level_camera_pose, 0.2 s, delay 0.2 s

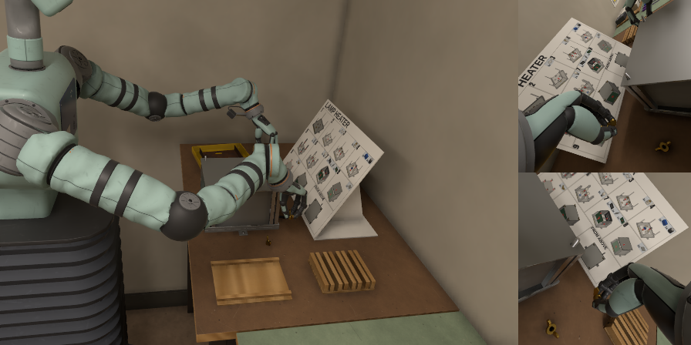R 131 615 969, 0 100 0, 89 1 46, 6, tips 13 29 104, 20 48 106, 6 48 105. L 65 591 1301, 0 100 0, -90 0 43, 5, tips 13 -29 104, 19 -46 105, 5 -48 105. Base. Camera 708, 4 46 89, 100 -8 0
R533654492500600500589501546006t500500500i500500500m500500500 L516648575500600500410500543005t500500500i500500500m500500500 B500500500

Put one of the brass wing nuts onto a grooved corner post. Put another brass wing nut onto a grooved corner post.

R531635495496600498590504544000t502515495i498493497m499495497 L516632569491600501405491531000t501487495i499507497m500507497
